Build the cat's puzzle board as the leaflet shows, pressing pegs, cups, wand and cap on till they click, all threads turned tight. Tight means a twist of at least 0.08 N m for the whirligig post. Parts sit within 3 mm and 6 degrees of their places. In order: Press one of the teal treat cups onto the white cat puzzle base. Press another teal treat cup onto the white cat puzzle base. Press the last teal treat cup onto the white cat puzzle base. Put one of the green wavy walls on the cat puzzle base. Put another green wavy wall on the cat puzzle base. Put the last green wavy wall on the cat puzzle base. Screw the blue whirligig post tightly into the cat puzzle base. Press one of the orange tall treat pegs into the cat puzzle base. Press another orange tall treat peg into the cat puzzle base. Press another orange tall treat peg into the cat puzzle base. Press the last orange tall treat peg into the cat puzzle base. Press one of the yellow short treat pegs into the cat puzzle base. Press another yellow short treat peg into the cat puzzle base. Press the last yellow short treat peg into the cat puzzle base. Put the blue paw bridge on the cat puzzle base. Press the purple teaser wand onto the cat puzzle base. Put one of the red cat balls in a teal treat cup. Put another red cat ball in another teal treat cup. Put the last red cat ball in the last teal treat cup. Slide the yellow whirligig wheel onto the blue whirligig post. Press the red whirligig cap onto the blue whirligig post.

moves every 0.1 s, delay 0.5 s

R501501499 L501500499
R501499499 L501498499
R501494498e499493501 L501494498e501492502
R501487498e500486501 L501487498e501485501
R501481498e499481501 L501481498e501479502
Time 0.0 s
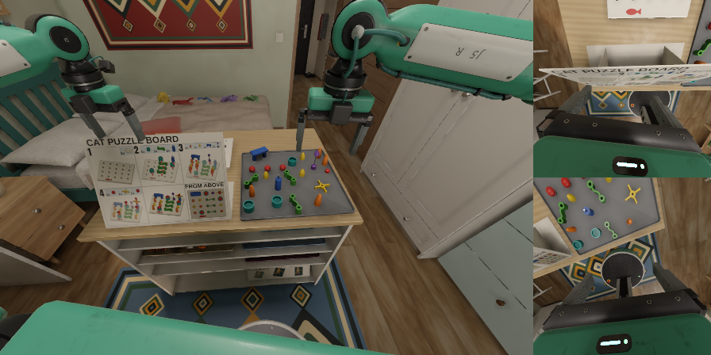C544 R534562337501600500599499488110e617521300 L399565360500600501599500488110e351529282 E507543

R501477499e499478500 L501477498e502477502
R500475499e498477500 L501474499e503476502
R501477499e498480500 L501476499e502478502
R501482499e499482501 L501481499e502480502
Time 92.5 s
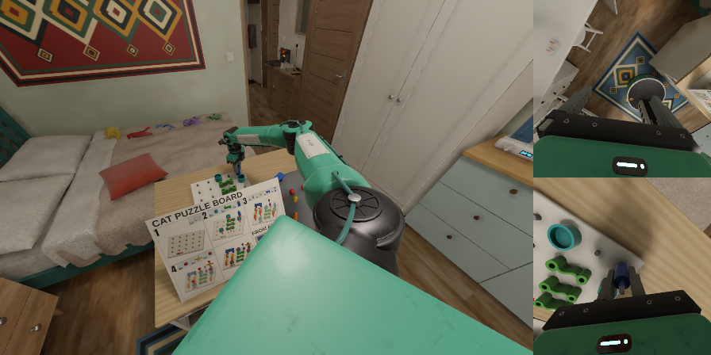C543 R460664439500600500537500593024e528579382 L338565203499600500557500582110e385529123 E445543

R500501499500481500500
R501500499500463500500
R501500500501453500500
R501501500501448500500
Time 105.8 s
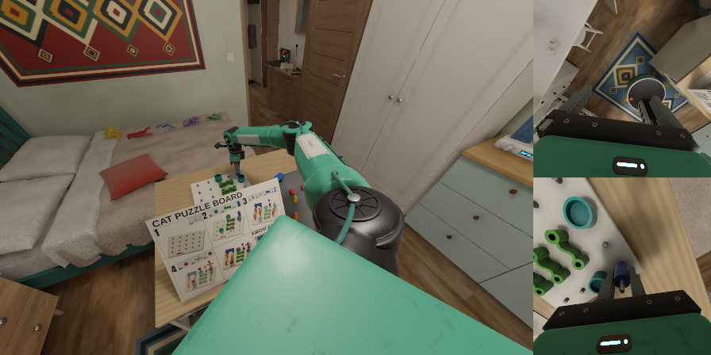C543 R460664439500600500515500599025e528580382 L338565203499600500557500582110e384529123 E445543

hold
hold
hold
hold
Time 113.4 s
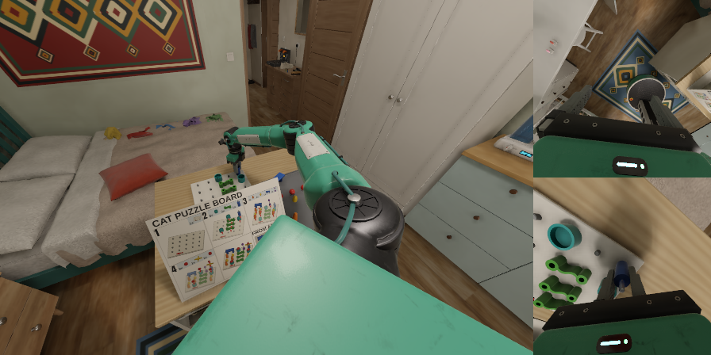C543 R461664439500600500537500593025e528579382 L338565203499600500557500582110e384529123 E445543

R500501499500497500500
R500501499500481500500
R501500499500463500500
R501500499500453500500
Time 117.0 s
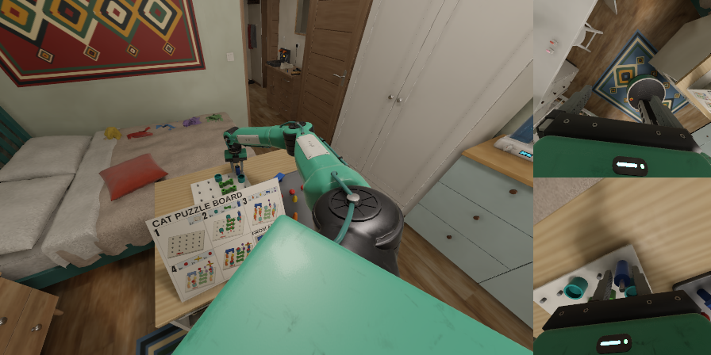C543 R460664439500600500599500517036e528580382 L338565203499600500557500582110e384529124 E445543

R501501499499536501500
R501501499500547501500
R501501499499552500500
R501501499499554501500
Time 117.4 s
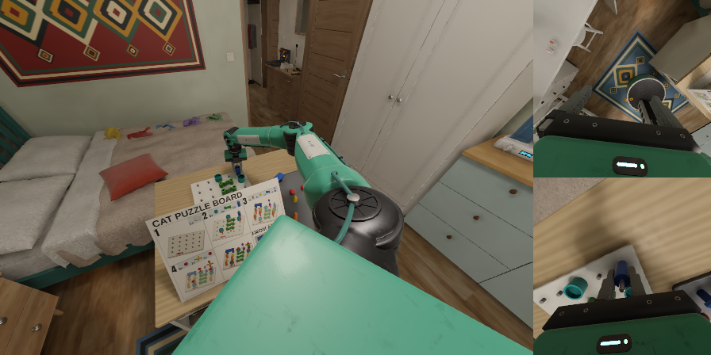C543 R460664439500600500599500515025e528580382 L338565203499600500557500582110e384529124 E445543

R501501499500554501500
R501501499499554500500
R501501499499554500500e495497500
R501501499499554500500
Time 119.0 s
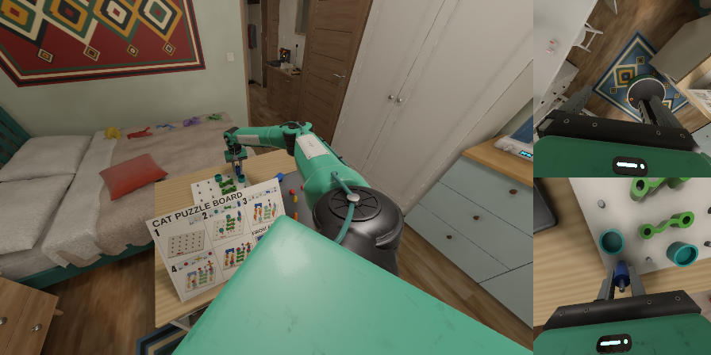C543 R460664440500600500401500487025e528580382 L338565203499600500557500582110e384529123 E445543

R501501498499555501500
R501500499500555501500
R502500499500554501500
R502500499500551500500
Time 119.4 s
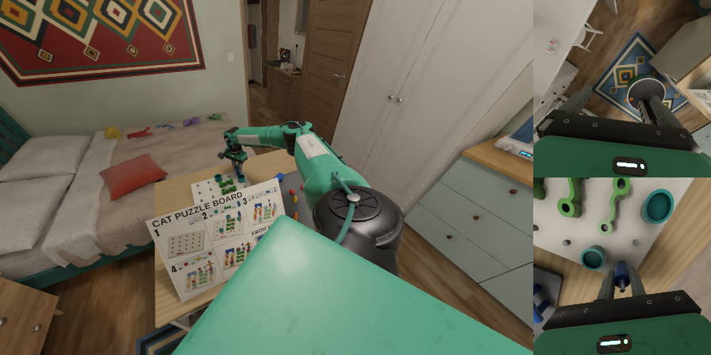C543 R460664440500600500423500564025e528580382 L338565203499600500557500582110e384529123 E445543

R501500499499544500500
R501500499499527500500
R500500499500509500500
R501500499500502500500
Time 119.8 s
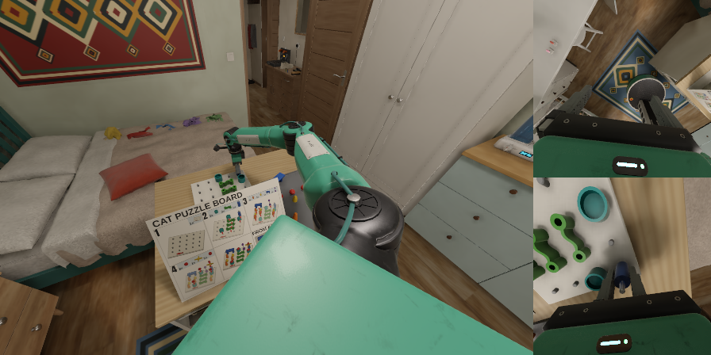C543 R460664439500600500496500600025e528580382 L338565203499600500557500582110e384529123 E445543

hold
hold
R500500499500500500512
hold
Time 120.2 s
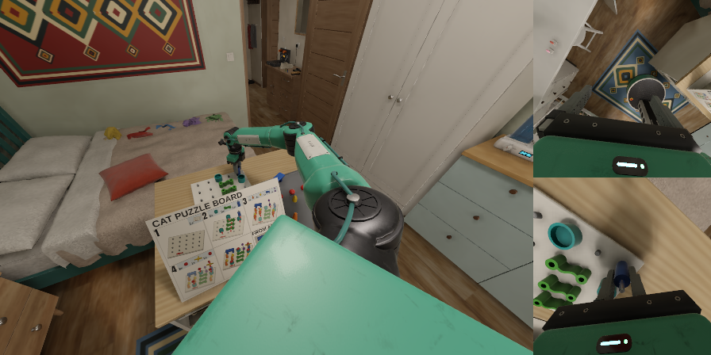C543 R461664439500600500536500593025e528580382 L338565203499600500557500582110e384529123 E445543

hold
hold
hold
R501494499
R502485499
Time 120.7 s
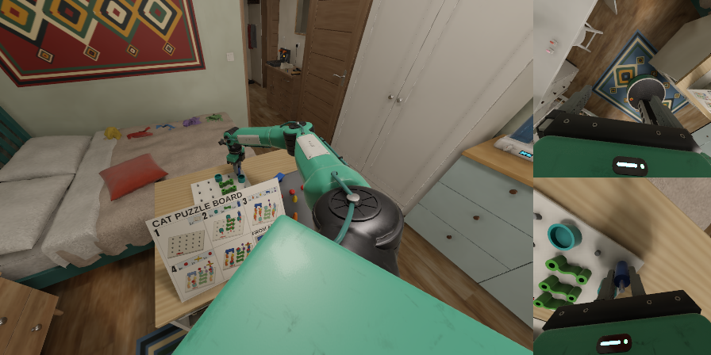C543 R460664439500600500537500593037e528580382 L338565203499600500557500582110e384529123 E445543

R503475500
R507468499500499500500e512482502
R521471493500496500500
R537480486500492500500
R547488477500489500500
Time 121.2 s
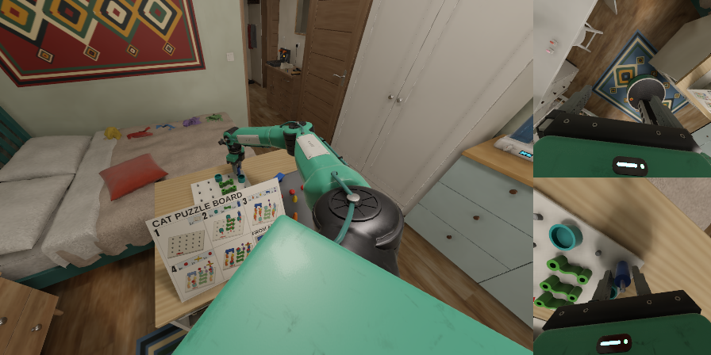C543 R460662439500600500537500593037e529579382 L338565203499600500557500582110e384529123 E445543

R551492470499488500500
R551496465499488500500
R549498462500488500500
R547499459499488500500
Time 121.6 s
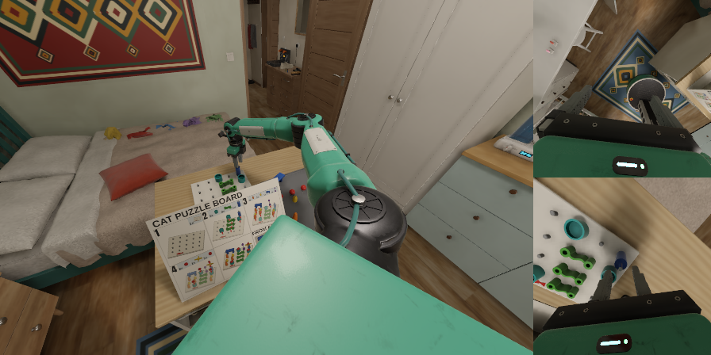C543 R467650437500600501533499595037e543572383 L338565203499600500557500582110e385529123 E445543

R546499458499489500500
R545500457500489500500
R544501455499489500500
R542502454499489500500e541487472
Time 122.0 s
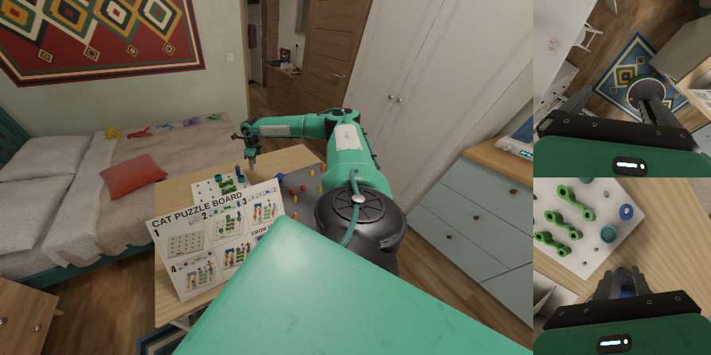C543 R488647424500600501515499599037e568567377 L337565203499600500557500582110e384529124 E445543

R540503453499489500500e538488469
R538504451499488500500e535486468
R536505449500488500500e531487467
R529508449500489500500
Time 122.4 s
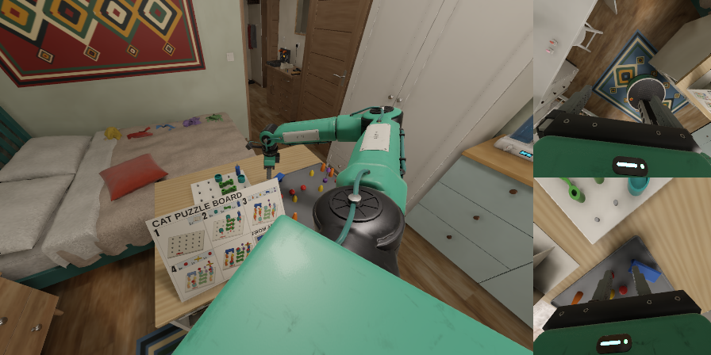C543 R508646406500600501498499600037e589560365 L337565203499600500557500582110e384529124 E445543

R522511451499490500500
R511516462499494500500
R502519476500497500500
R498516489
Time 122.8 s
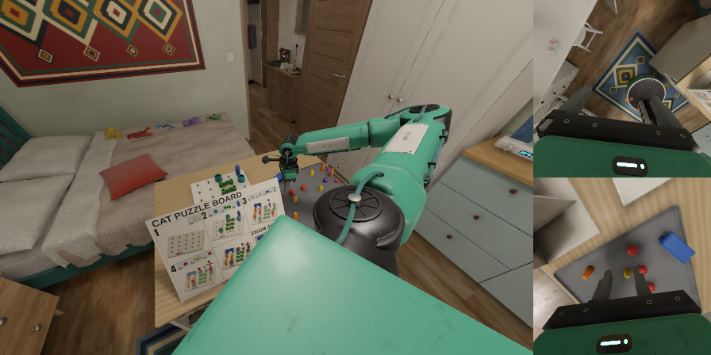C543 R525647385500600500481500598037e605554351 L337565204499600500557500582110e384529124 E445543

R500510497
R501505499
hold
hold
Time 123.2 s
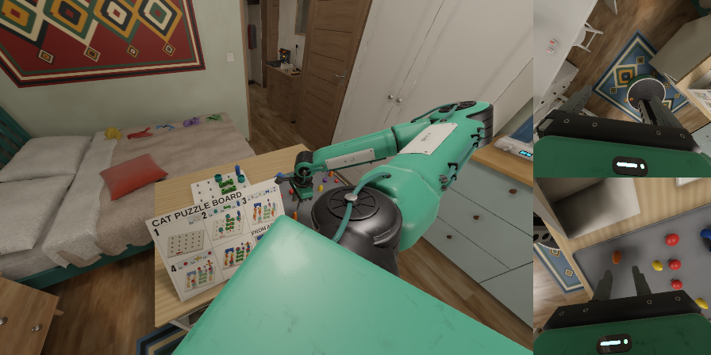C543 R532653367499600500469500595037e609551347 L337565204499600501557500582110e383529125 E445543

hold
hold
hold
R500501500
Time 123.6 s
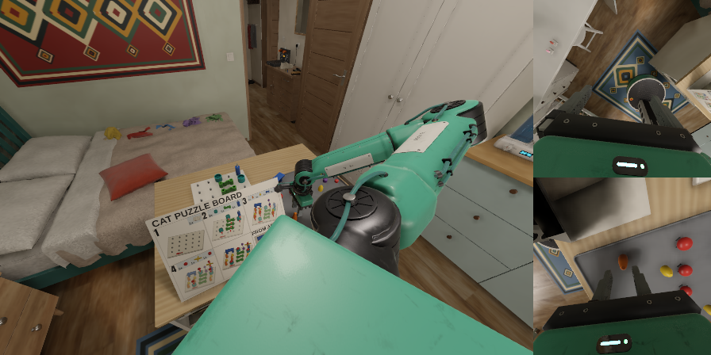C543 R532656365500600500468500595037e608551347 L337565204499600500557500582110e384529124 E445543

hold
hold
hold
R500507501500493499500
R499514502500487499500
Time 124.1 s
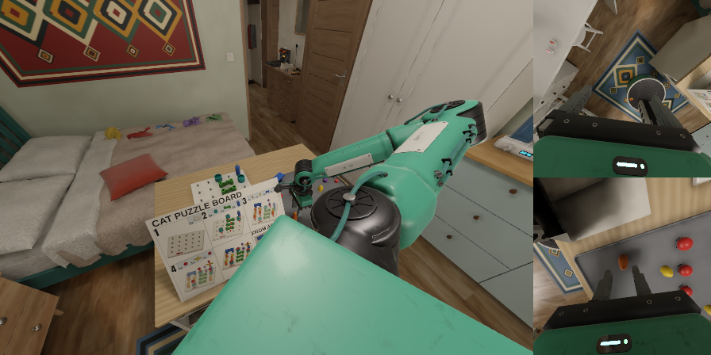C543 R532656365500600500468500595037e608551348 L337565204499600500557500582110e384529124 E445543

R499523501500490500500
R500528500
R500528499
R501524499
R501516499
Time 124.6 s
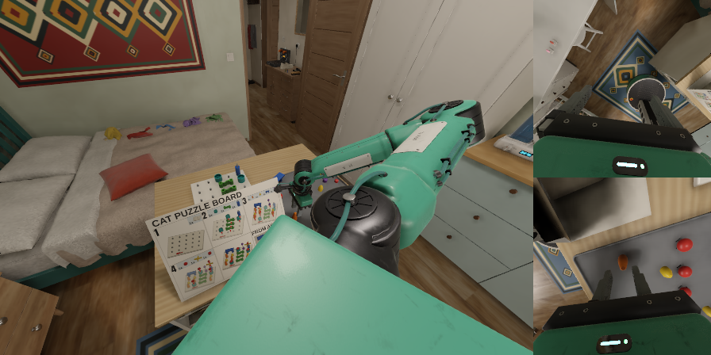C543 R531658365500600500462500592037e606552350 L337565204499600501557500582110e384529124 E445543

R501508499
R500503499
hold
hold
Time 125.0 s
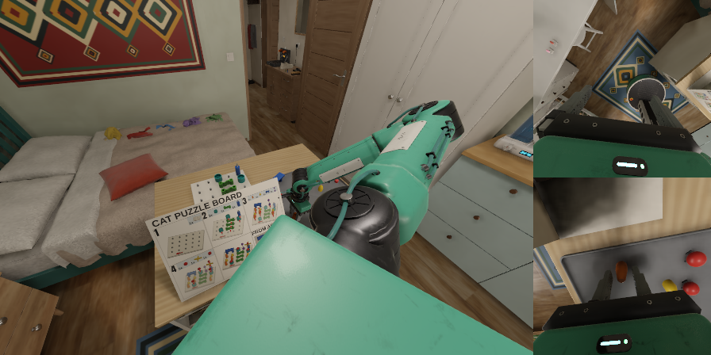C543 R531669365500600500456500590037e600555356 L337565204499600500557500582110e384529124 E445543

R501501499500500500463
hold
hold
hold
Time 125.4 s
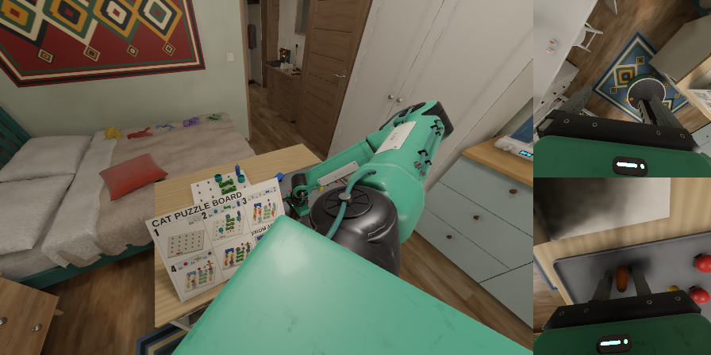C543 R531673366500600500456500590037e599556358 L337565204499600500557500582110e384529124 E445543

hold
hold
R500494502
R499486506
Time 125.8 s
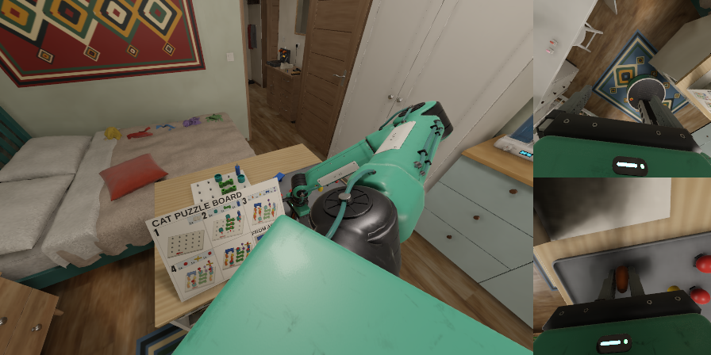C543 R531673365500600500456500590022e599556357 L337565204499600500557500582110e384529124 E445543

R495480519e508499493
R489478533
R478481543
R469485548
R462489547
R457492542
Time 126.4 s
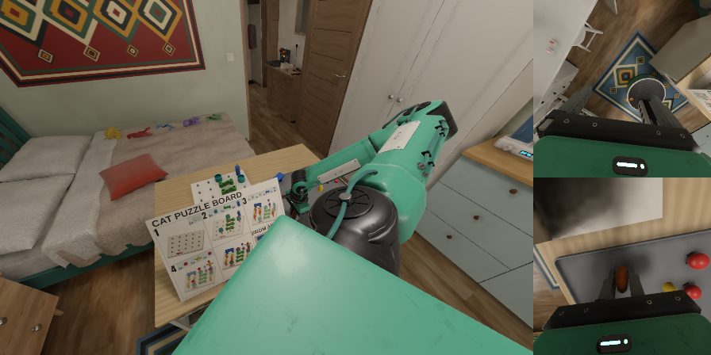C543 R530667370500600500456500590022e601555355 L337565204499600500557500582110e384529124 E445543

R453494537
R449495533
R446496529
R444497526e449511523
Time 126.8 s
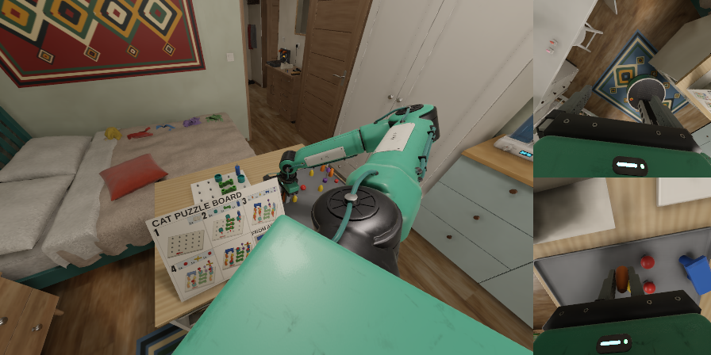C543 R517660390500600499456501590022e593560363 L337565204499600500557500582110e384529124 E445543

R443498521e447508520
R441498517
R441499512
R440499508
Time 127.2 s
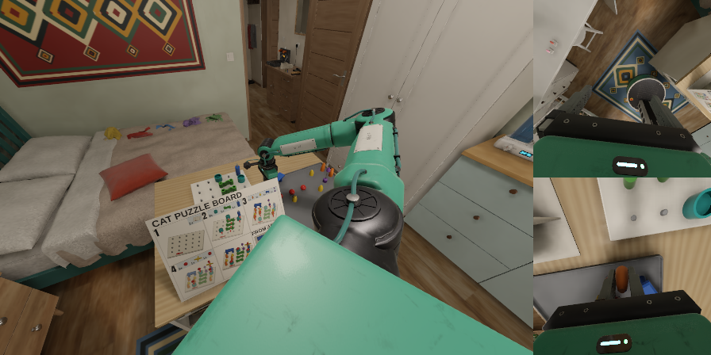C543 R495657405501600499456501590022e574567374 L337565203499600500557500582110e384529124 E445543

R439501504
R438501499501501501500
R439502493
R441504488e440506495
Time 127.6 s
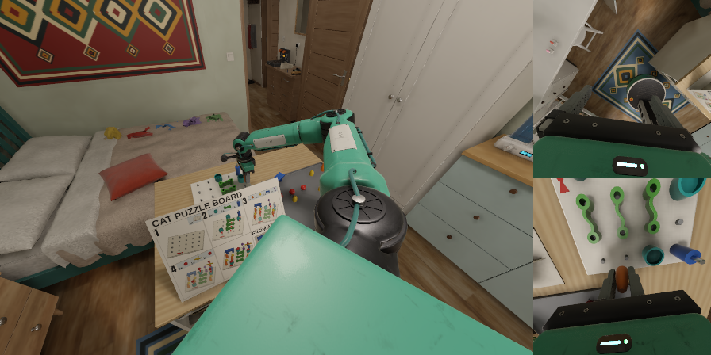C543 R469656414501600499456501590022e550571382 L337565203499600500557500582110e384529124 E445543

R443506482
R448508478
R462512479
R476513483
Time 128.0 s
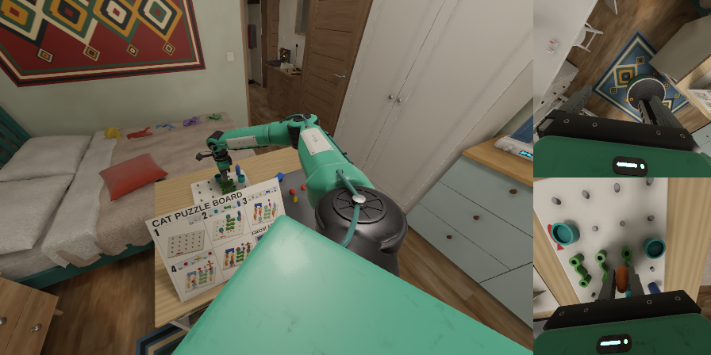C543 R441657414500600500457500590022e525575383 L338565203499600500557500582110e384529124 E445543

R488511489
R497508495
hold
hold
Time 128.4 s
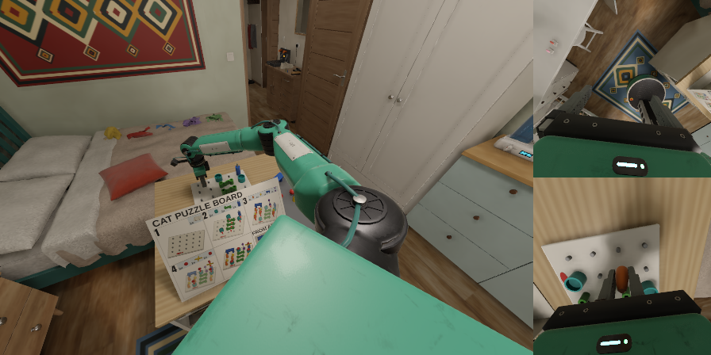C543 R419660406500600500457500590022e504578379 L338565203499600500557500582110e385529124 E445543

R501500500
hold
hold
hold
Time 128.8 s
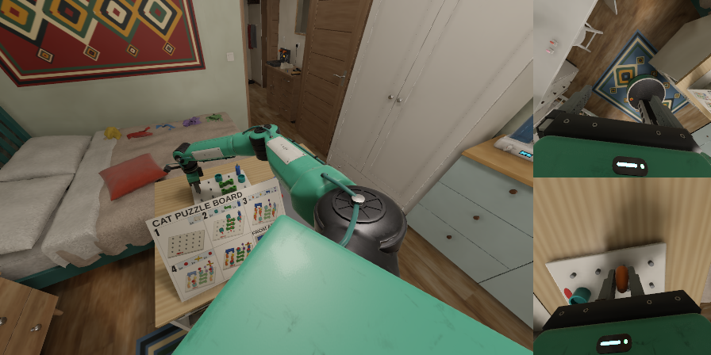C543 R415664403500600500457500590022e501580377 L338565203499600501557500582110e385529123 E445543

hold
R502500499
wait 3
R501502502
R501504503
R501504501
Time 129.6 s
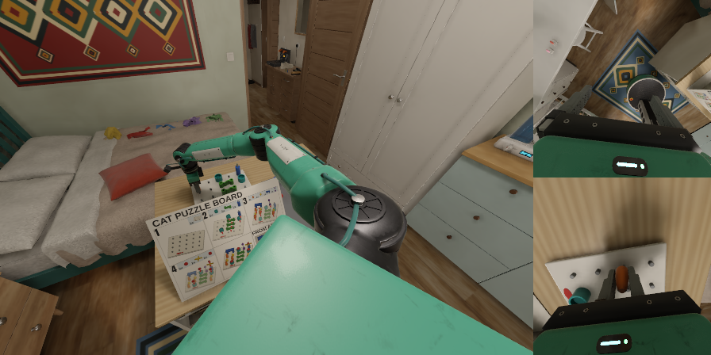C543 R416664403500600500457500590022e501580377 L338565203499600501557500582110e385529124 E445543

R501503500
hold
hold
hold
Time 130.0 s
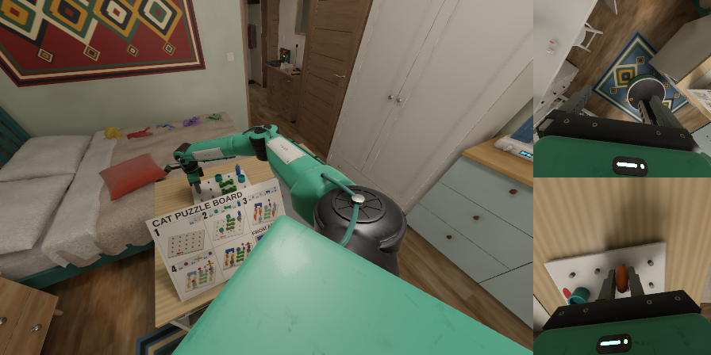C543 R416664404500600500457500590022e500581377 L338565203499600501557500582110e385529124 E445543

hold
R501501500
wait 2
R501500499
hold
R501502500
R500504500
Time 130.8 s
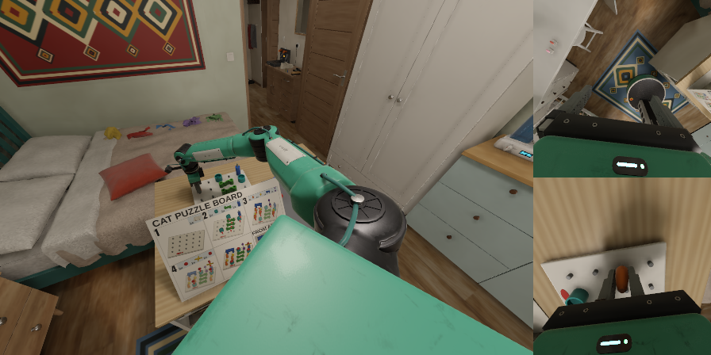C543 R416665404500600500457500590022e500581377 L338565203499600501557500582110e385529124 E445543

R500505499
R501506499
R501507499
R501507499
R501506499
hold
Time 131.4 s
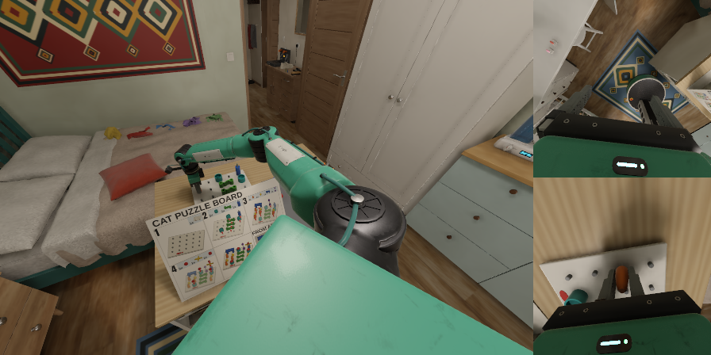C543 R415667404500600500457500590022e500582376 L338565203499600501557500582110e385529124 E445543

hold
R502508499499500500500
R502512499
R502514499
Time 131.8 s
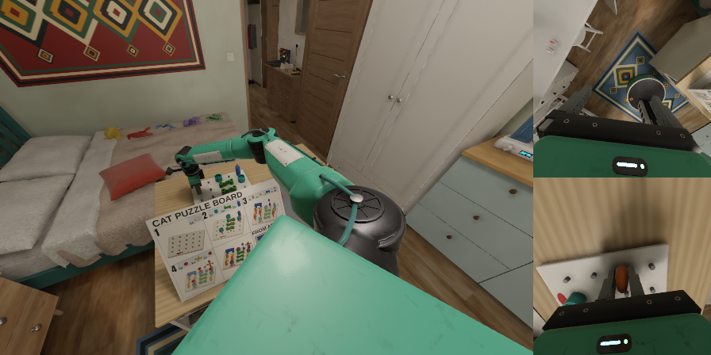C543 R415668404500600501457499590022e499583376 L338565203499600501557500582110e384529124 E445543

R501514499
R502512499
hold
hold
R502507499
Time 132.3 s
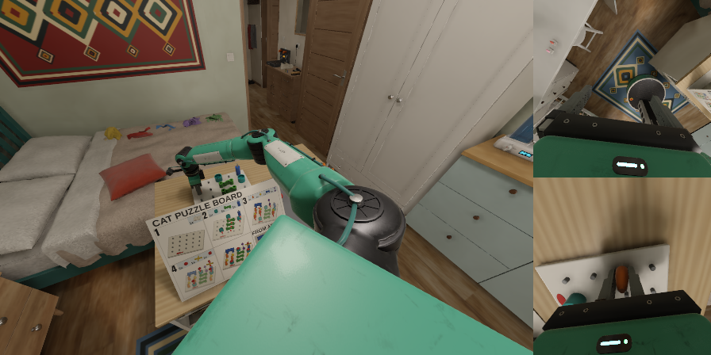C543 R415670404500600500457500590022e498584376 L337565203499600501557500582110e384529124 E445543

R502503499
R502500499
R502498499
hold
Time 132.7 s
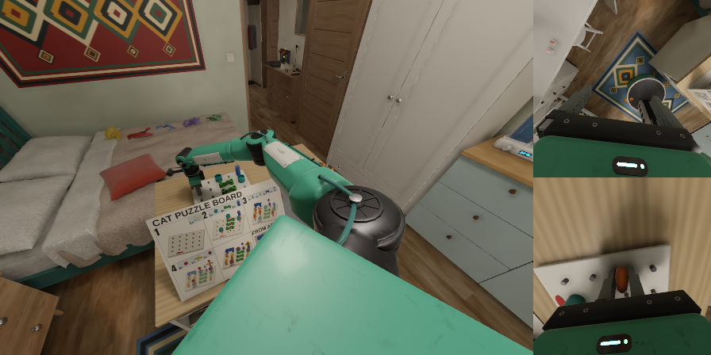C543 R415670405500600500457500590022e498584376 L337565204499600501557500582110e384529125 E445543

hold
R501498499500500500512
hold
hold
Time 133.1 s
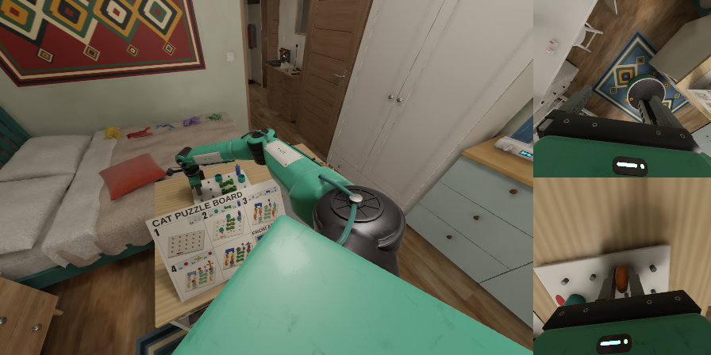C543 R416670404500600500457500590022e499583376 L338565203499600500557500582110e385529123 E445543

hold
R501497500
R501490499
R503478500
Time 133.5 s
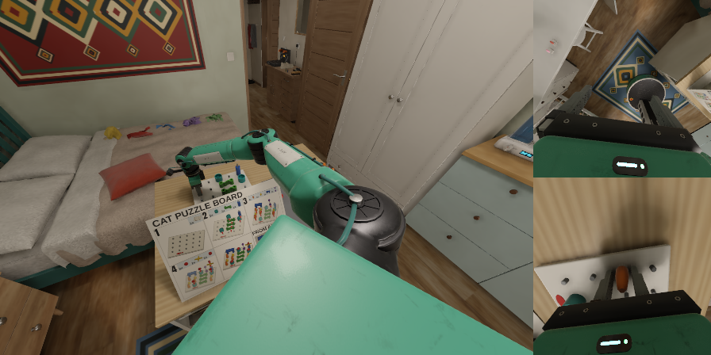C543 R415669404500600500457500590034e499583376 L338565203499600501557500582110e385529124 E445543

R505466502
R516462506500498500500
R532464513500494500500
R546470519500489500500
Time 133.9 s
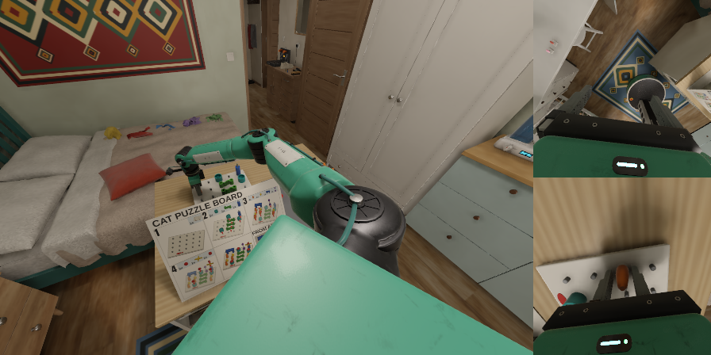C543 R416667404500600500457500590034e500582376 L338565203499600500557500582110e385529123 E445543

R554477520500485500500
R557484520500483500500e547485507
R558488519500481500500e546488504
R558489519500480500500
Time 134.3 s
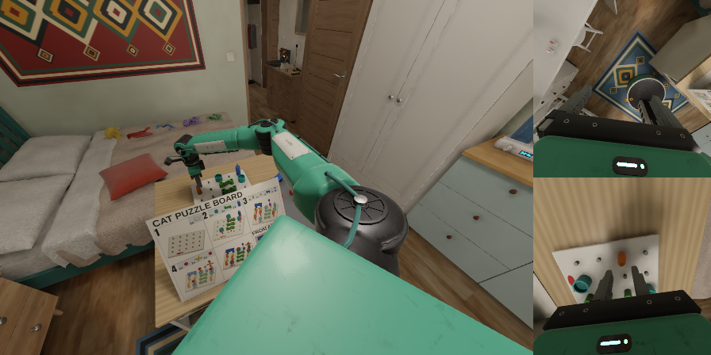C543 R423651407500600500453500589034e510574381 L338565203499600501557500582110e385529124 E445543

R560491518500479499500
R560493517500477499503
R560494516500476500500
R560495515500476500500
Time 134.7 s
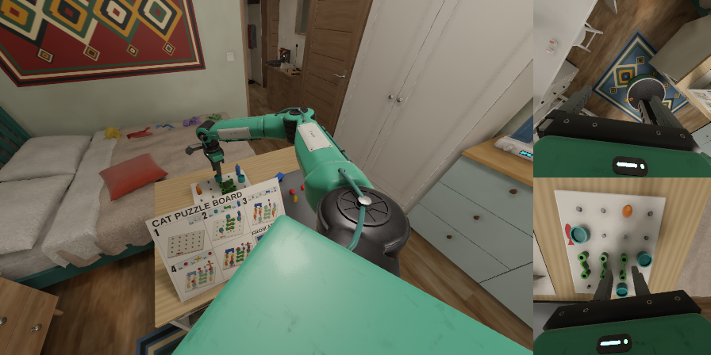C543 R447643415499600500432499574034e532568384 L338565203499600501557500582110e384529124 E445543

R560496514500476500500
R561496514500475500500
R561497513501473500500
R561498512501472500500
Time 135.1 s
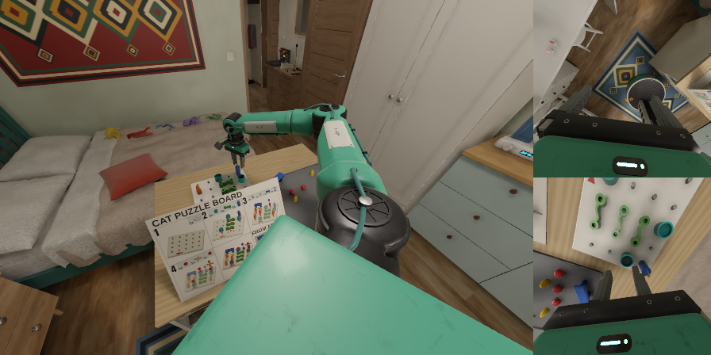C543 R473639423500600500411500546037e554565381 L338565203499600501557500582110e384529124 E445543

R561498511500472500500
R562498511500472499500
R561499510501471499500
R561499509501469500500
